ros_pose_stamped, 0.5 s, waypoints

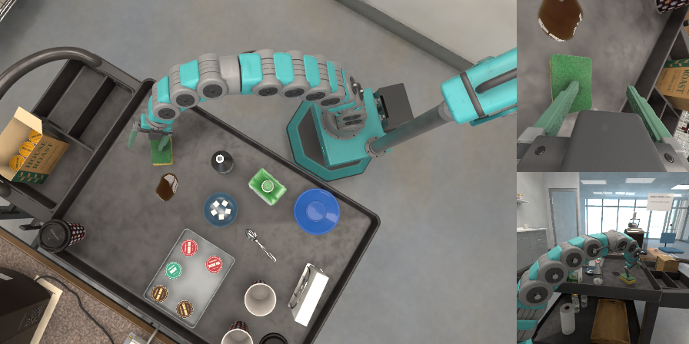R 773 6 778, 56 23 -80, 83 -22 52, 79. Camera 480 273 1773, -3 -10 -99, -97 23 1
pose: {position: {x: 0.7734, y: 0.0060, z: 0.7779}, orientation: {x: 0.718, y: 0.619, z: 0.303, w: 0.098}}
gripper: {position: 0.0795}

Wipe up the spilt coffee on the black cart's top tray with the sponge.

pose: {position: {x: 0.7228, y: -0.0178, z: 0.7807}, orientation: {x: 0.726, y: 0.629, z: 0.271, w: 0.061}}
gripper: {position: 0.0800}
